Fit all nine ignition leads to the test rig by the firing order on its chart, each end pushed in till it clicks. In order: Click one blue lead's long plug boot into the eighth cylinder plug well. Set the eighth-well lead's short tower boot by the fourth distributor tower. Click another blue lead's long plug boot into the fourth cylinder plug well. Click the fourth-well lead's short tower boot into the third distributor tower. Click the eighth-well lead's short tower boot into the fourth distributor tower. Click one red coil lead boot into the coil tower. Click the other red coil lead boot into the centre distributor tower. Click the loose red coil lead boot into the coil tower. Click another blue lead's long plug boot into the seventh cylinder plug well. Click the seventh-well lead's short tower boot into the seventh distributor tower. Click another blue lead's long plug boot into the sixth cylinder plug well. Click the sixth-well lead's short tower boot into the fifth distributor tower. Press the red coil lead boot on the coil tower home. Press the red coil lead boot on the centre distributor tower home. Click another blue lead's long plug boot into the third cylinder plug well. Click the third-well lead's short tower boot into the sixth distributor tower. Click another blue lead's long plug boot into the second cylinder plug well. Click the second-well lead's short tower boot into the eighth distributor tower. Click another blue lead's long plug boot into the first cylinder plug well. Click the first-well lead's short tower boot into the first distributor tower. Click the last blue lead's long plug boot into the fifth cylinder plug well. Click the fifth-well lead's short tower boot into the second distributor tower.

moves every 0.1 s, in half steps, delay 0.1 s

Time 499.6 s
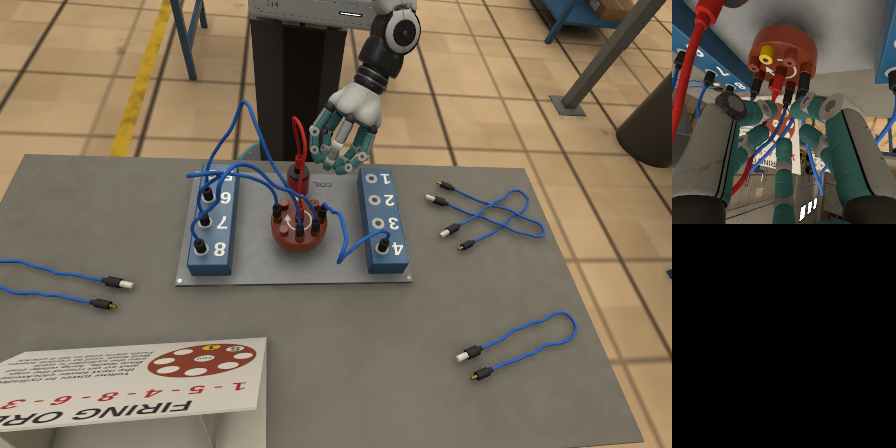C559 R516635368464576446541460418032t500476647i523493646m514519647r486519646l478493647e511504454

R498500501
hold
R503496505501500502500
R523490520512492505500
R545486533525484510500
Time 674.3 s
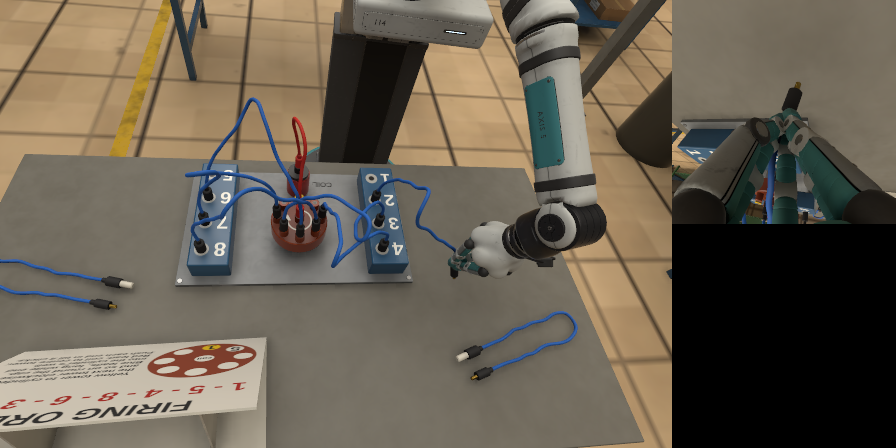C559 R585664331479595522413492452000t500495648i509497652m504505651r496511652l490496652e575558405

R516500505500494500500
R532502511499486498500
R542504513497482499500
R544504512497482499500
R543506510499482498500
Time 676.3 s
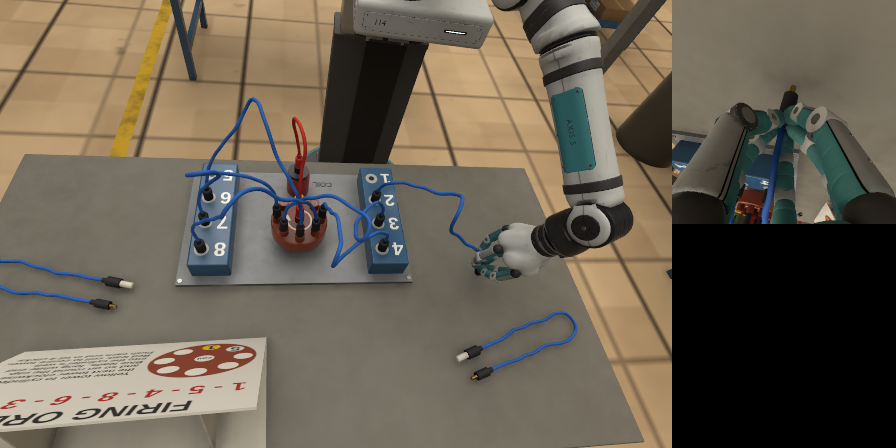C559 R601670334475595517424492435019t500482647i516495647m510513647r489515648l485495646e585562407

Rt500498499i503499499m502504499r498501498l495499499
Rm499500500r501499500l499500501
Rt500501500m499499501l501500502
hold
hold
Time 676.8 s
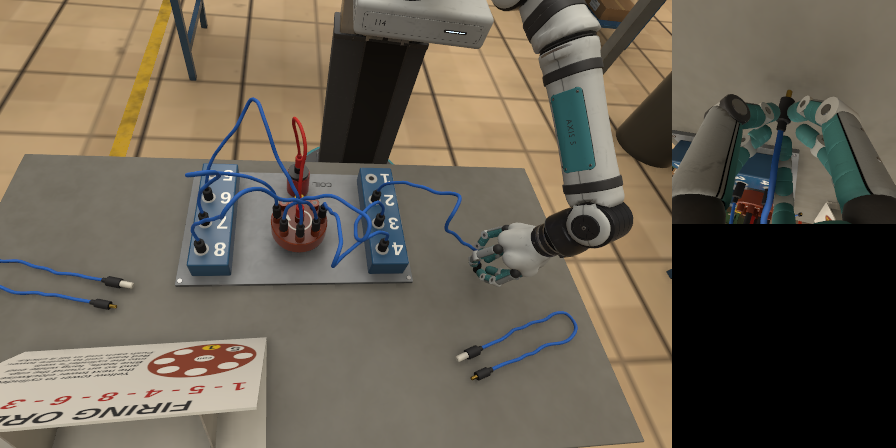C559 R601670334475595517424492435025t500480646i519494646m512517647r488517647l480493647e584562407

hold
hold
R495498503497492495500t500502500i499500500m499498500r501499500l502501500
R493500504494486487500t500502499i498501499m498497499r502498499l503501499
R492498506490484485500t500508496i489504494m493490494r507491494l511504494
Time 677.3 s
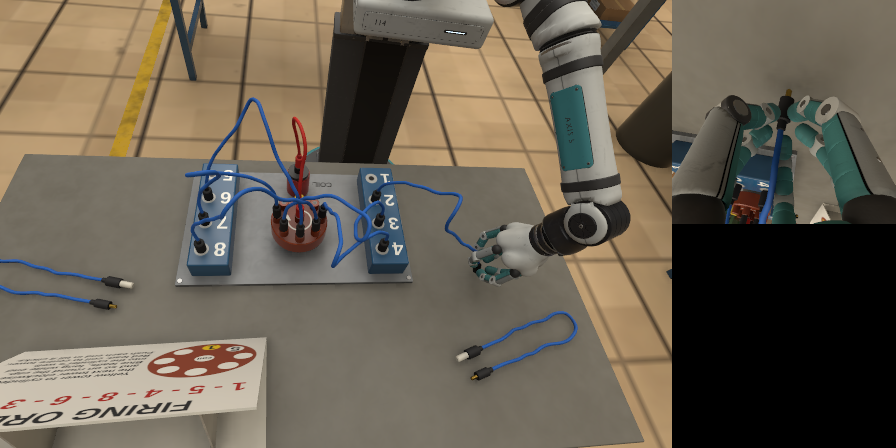C559 R601671334478597514428493431022t500481646i518494646m511515647r488516647l482494647e583558408

R492498506490484485500t500502500i498501500m499498500r502498500l502501500
R491498504492484484500t500505498i493502497m496494496r505494496l507502496
R491500504492484484500t500509495i487504492m492488491r508487491l514505491
R491498504492486484500t500499501i501499501m500501501r499500501l499500501
R494498505493486486500t500501500i497501499m498497499r502496499l504503499
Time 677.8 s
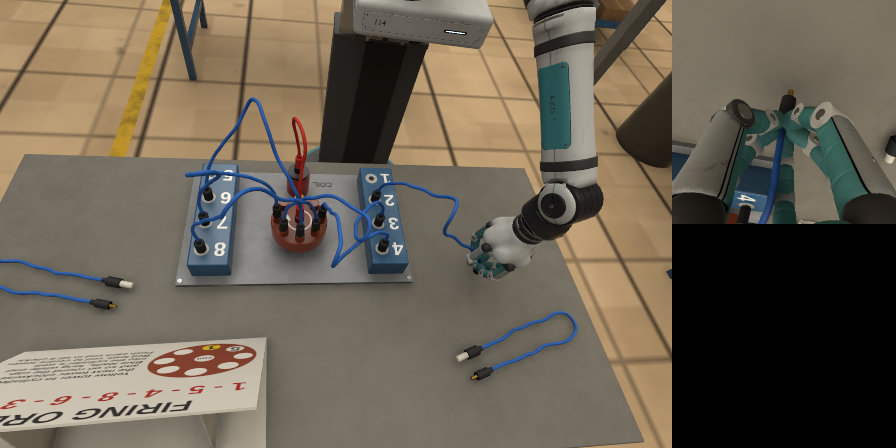C559 R599671335491600503438497421007t500488644i509496642m506508643r494510643l489495643e579547410

R495498504496490491500t500500501i501501500m499500500r500498499l502502499
R496498502t500497502i506499503m503505503r496503502l495500502
Rt500496502r495504503l494500503
Rl494500503
Rr499501501l498500501
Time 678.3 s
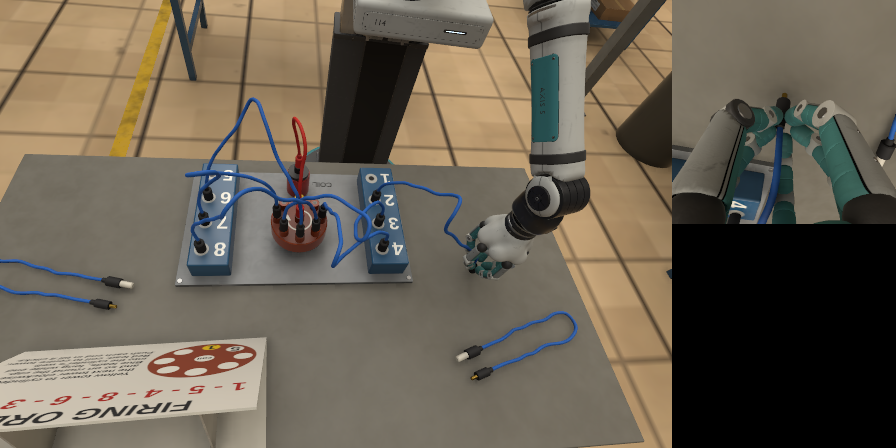C559 R599671335495600501442498419018t500483646i516495646m510513646r489515647l483495647e578545411

Rr501499500l501500500
hold
hold
hold
hold
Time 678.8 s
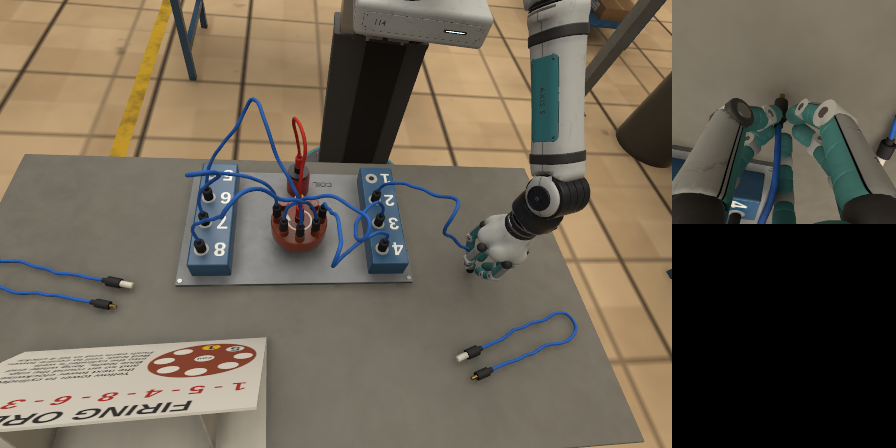C559 R599671335495600501442498419018t500483647i516495646m510513647r490514647l483494647e578545411

hold
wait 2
R497502504t500501500i499500500m499499500r501498499l503501499
R495506504t500505498i494502497m496494497r505493496l508503496
R494508505498500501500t500501500i499500501m499499500r501499500l501501500
R494510505i500500501
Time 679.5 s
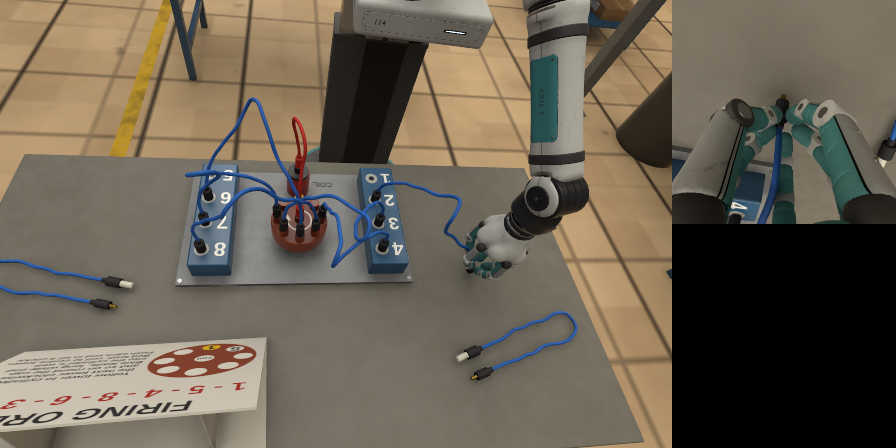C559 R599672335495600501442498419012t500486646i513496645m508511646r493512646l487495646e578545411

Rt500499501r497500501
hold
hold
hold
Rr499498500
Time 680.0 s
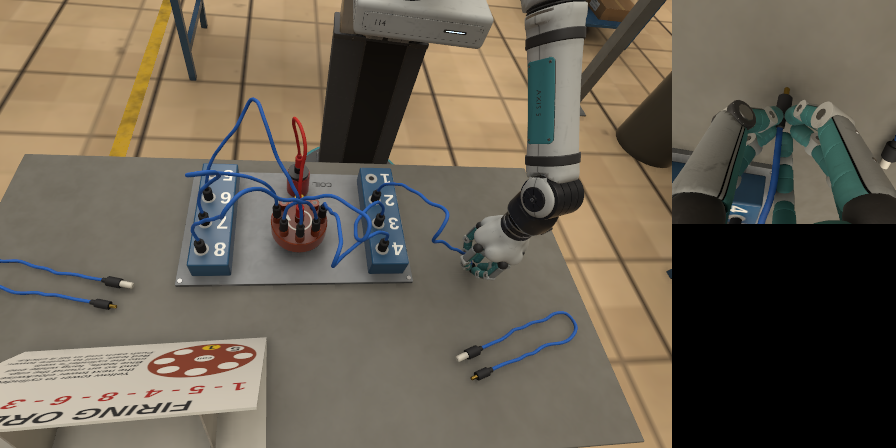C559 R598673335495600501442497419015t500485647i515495647m509512646r491514647l485495647e578546411

Rt500497500i503499500m502503500r497500500l497500500
Rt500493500i506498500m504506500r495504499l493498499
Rt500494500r495505499l492498499
Rl495499500
R496498502r500502500l499499500
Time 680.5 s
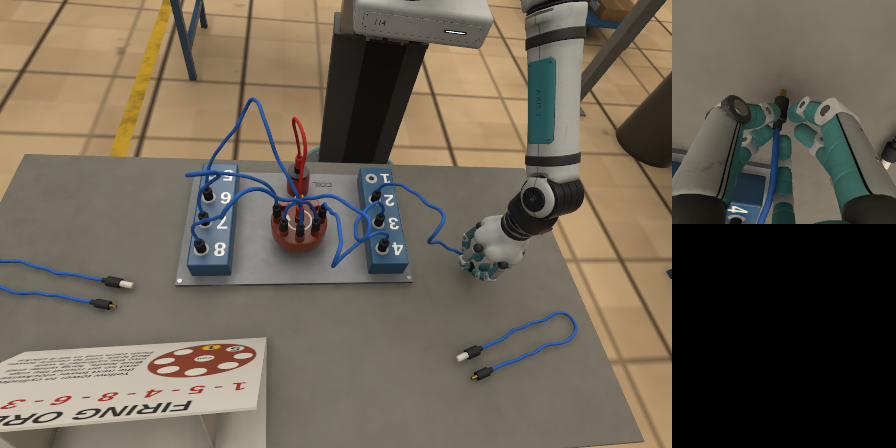C559 R598673335495600501442497419027t500479647i520494647m512517646r486517646l479493646e578546411

hold
R496498502499498494500
R495500503499496485500r501499500
R492500502501492479500
R490500503502490477500
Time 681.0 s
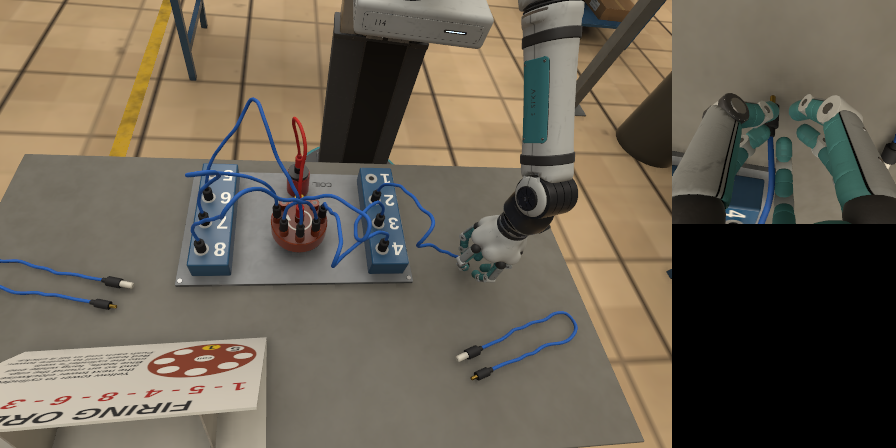C559 R598674336502600501443502418028t500478647i521494647m513518647r487518646l478493646e574545410

R493500504502490477500
R493500504502492477500
R495500503500494482500
hold
hold
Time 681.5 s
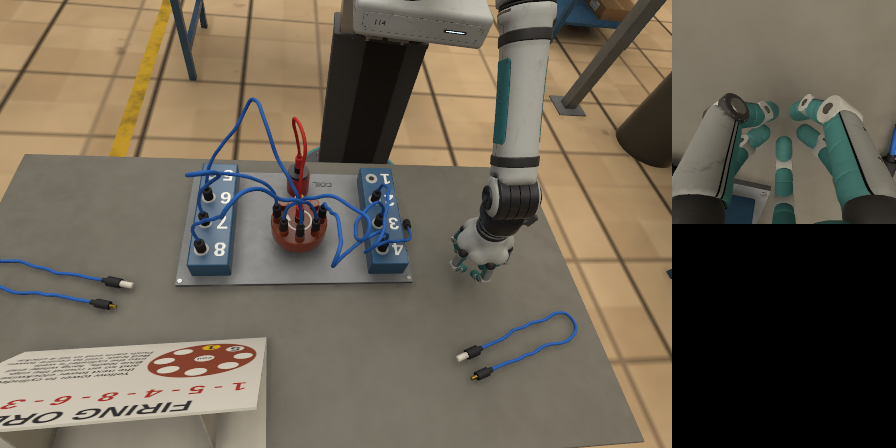C559 R597674336520598503451512414028t500478647i521494647m513518647r487518646l478493646e569545409

hold
hold
hold
R490494512508490512500t500496500i504499500m502503500r498503500l497499500
R481490520513480527500m503503500
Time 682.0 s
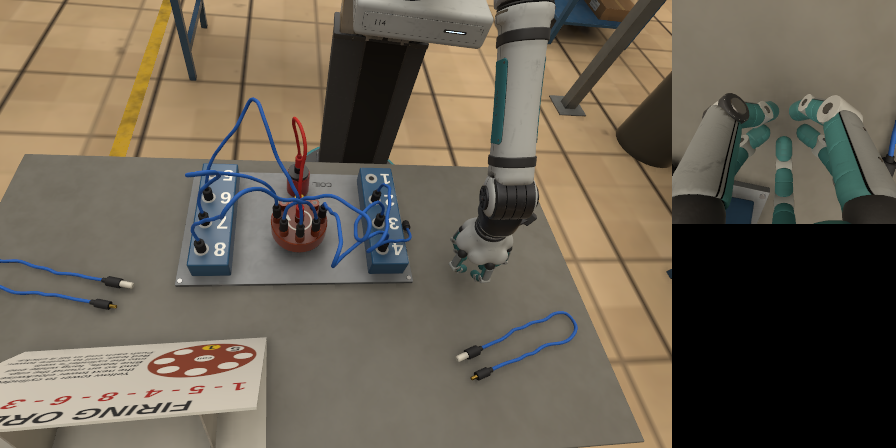C559 R596674337517598506453513412029t500477647i521493647m513518646r487518646l478493646e570545409

R476486528514476542500
R470486535514474556500i502499500
R468488536508474561500
R469492533504476558500
R470494530508478547500
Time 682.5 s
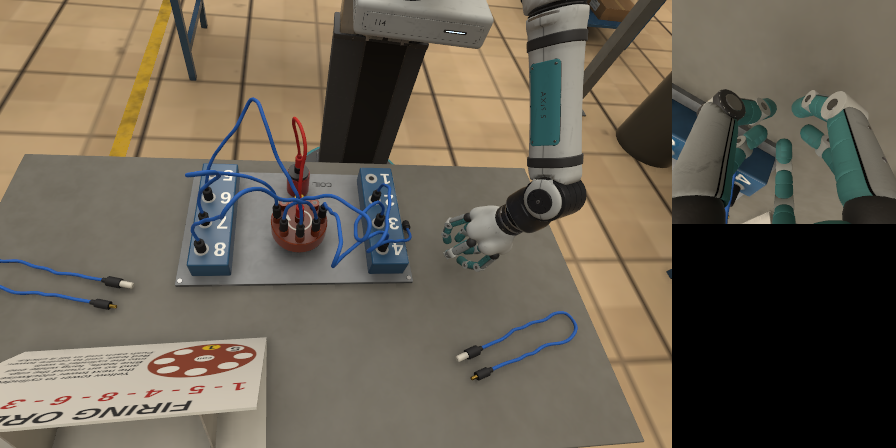C559 R587671345467594513471504404035t500474647i525492647m516521647r485521646l475492646e581547411

R469498528517480534500
R469504528521480525500
R469508528524478522500
R471510527526480521500
R474508524522482518500
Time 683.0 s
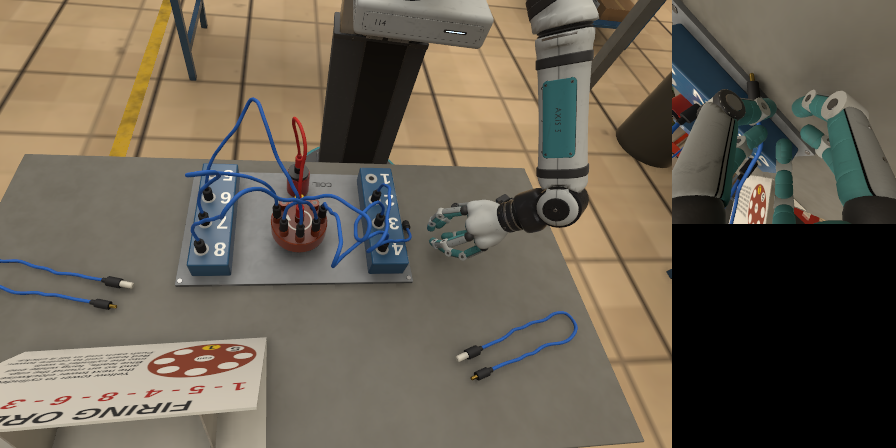C559 R579672352442579521488518402035t500474647i525492647m516521647r485521646l475492646e586555410

R483504515512488512500
R493500508504496505500
hold
hold
R490506507511492495500
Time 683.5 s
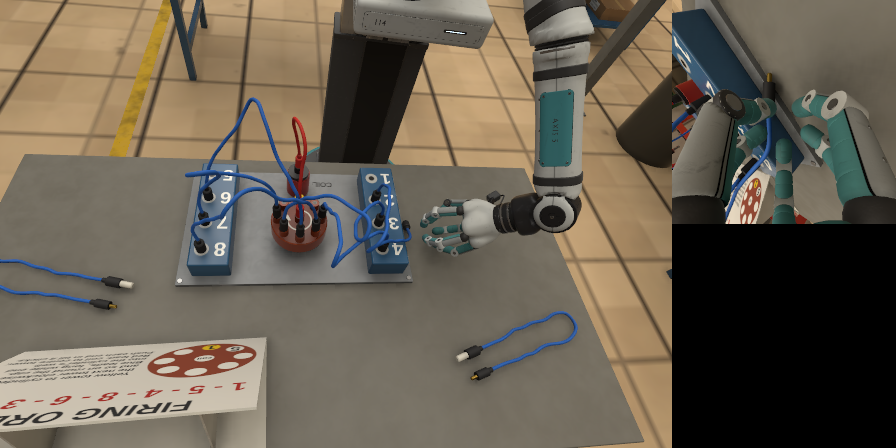C559 R576673354437574523492523403035t500474647i525492647m516521647r485521646l475492646e586557409

R481514511522484491500
R478516513526482489500
R479514512526482489500
R480510514519486493500
R483508515509492496500
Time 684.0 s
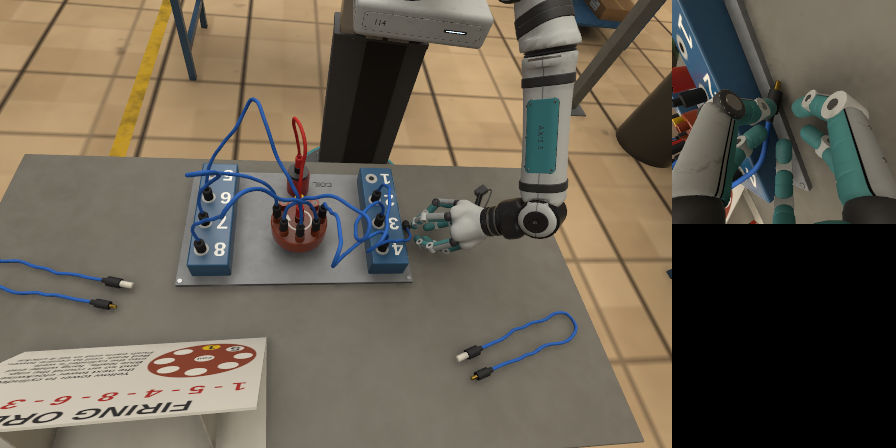C559 R572677357439574529509543410035t500474647i525492647m516521647r485521646l475492646e584559408

R485506514504498498500
R486504513
R486502512
R486502512
R491500509
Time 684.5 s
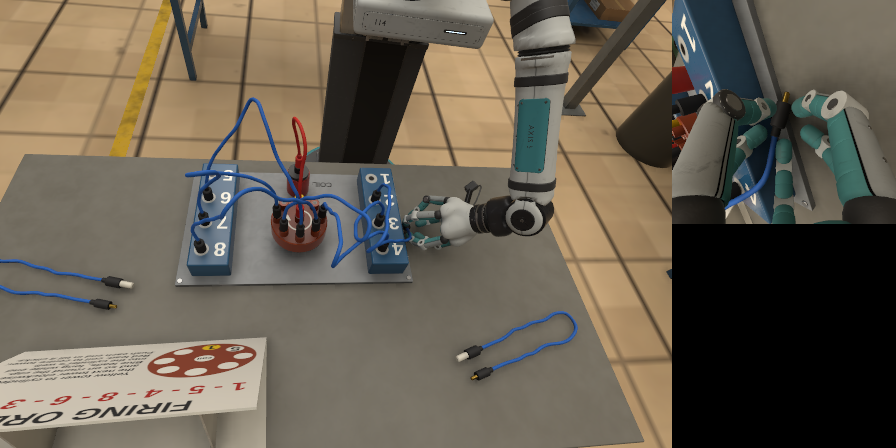C559 R568679360439574530510545411035t500474647i525492647m516521647r485521646l475492646e582558408

hold
R498498501
hold
hold
hold
R496496500501500497500t500504500i497501500m498498500r502498500l502501500
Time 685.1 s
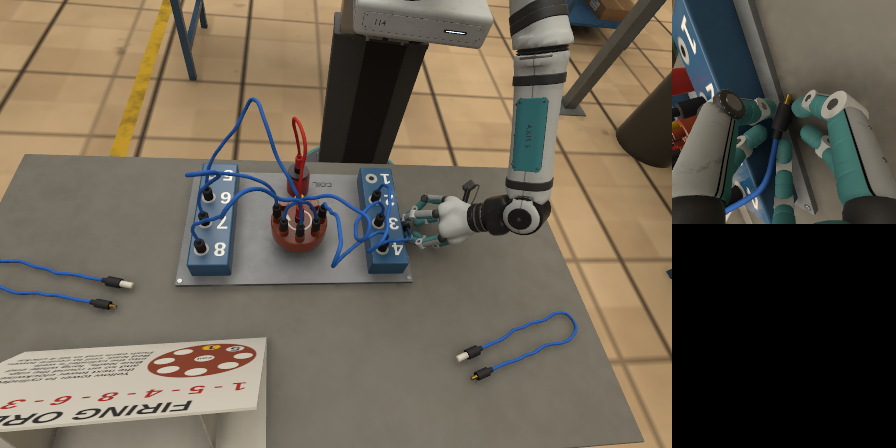C559 R568679361439574530510545411035t500474647i525492647m516521647r485521646l475492646e582558408

R492496497502500495500t500505500i495502500m497496500r502496500l504502500
R490496498504500494500t500505500m497496500r502496500
R492498497504500494500t500505500i495502500m497496500r502496500l503502501
R493498499t500505500i495501500m497496500r503496500l503502501
Rt500505500i495501500m497496500l503502501
